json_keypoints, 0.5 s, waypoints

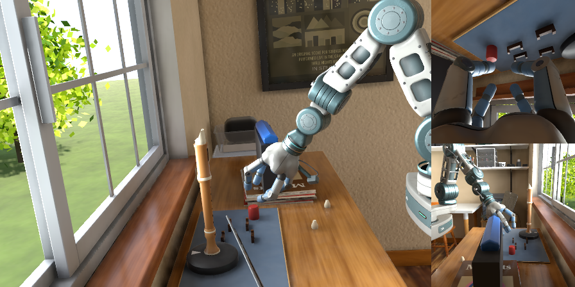R 554 -69 120, 57 -27 -78, 81 36 46, 49, tips 0 -34 157, 33 0 157, 0 34 157, -33 0 157. Base. Camera 524 1025 536, 13 -96 -24, -99 -11 -9
{"arm": {"points": [485.7, -36.8, 213.2, 525.9, -81.7, 103.9, 581.4, -57.1, 135.7], "thumb": [0.0, -33.9, 157.3], "index": [33.4, 0.0, 156.9], "middle": [0.0, 33.7, 157.0], "ring": [-33.3, 0.0, 157.3]}, "base": [0.0, 0.0, 0.000]}

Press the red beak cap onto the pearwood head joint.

{"arm": {"points": [511.1, -74.3, 184.7, 527.1, -112.3, 66.9, 589.3, -93.4, 89.3], "thumb": [0.0, -34.1, 157.4], "index": [33.7, 0.0, 157.0], "middle": [0.0, 34.1, 157.1], "ring": [-33.5, 0.0, 157.0]}}
